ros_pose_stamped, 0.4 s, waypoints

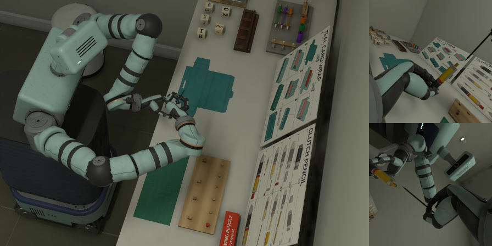R 557 -15 277, 9 98 -17, -96 13 23, 0, tips 15 32 90, 16 43 91, 6 37 57. L 518 4 119, 87 -41 -26, -43 -90 0, 10, tips 12 -28 104, 17 -50 105, 3 -50 104. Base. Camera 791 -1051 1777, -11 52 -84, 97 24 2
right_pose: {position: {x: 0.5567, y: -0.0155, z: 0.2769}, orientation: {x: -0.444, y: 0.623, z: 0.487, w: 0.422}}
right_gripper: {position: 0.0000}
right_thumb: {thumb_x: 0.0146, thumb_y: 0.0323, thumb_z: 0.0898}
right_index: {index_x: 0.0160, index_y: 0.0429, index_z: 0.0911}
right_middle: {middle_x: 0.0058, middle_y: 0.0367, middle_z: 0.0573}
left_pose: {position: {x: 0.5178, y: 0.0035, z: 0.1194}, orientation: {x: 0.774, y: -0.175, z: 0.594, w: 0.132}}
left_gripper: {position: 0.0100}
left_thumb: {thumb_x: 0.0120, thumb_y: -0.0275, thumb_z: 0.1042}
left_index: {index_x: 0.0171, index_y: -0.0498, index_z: 0.1051}
left_middle: {middle_x: 0.0031, middle_y: -0.0505, middle_z: 0.1044}
base: {forward: 0.0000, left: 0.0000, turn_left: 0.000}

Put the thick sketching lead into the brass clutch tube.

right_pose: {position: {x: 0.5579, y: -0.0140, z: 0.2709}, orientation: {x: -0.435, y: 0.605, z: 0.489, w: 0.453}}
right_gripper: {position: 0.0005}
right_thumb: {thumb_x: 0.0139, thumb_y: 0.0333, thumb_z: 0.0897}
right_index: {index_x: 0.0160, index_y: 0.0412, index_z: 0.0901}
right_middle: {middle_x: 0.0057, middle_y: 0.0366, middle_z: 0.0581}
left_pose: {position: {x: 0.5179, y: 0.0034, z: 0.1194}, orientation: {x: 0.774, y: -0.176, z: 0.594, w: 0.131}}
left_gripper: {position: 0.0000}
left_thumb: {thumb_x: 0.0154, thumb_y: -0.0496, thumb_z: 0.0951}
left_index: {index_x: 0.0167, index_y: -0.0351, index_z: 0.0990}
left_middle: {middle_x: 0.0037, middle_y: -0.0430, middle_z: 0.1007}
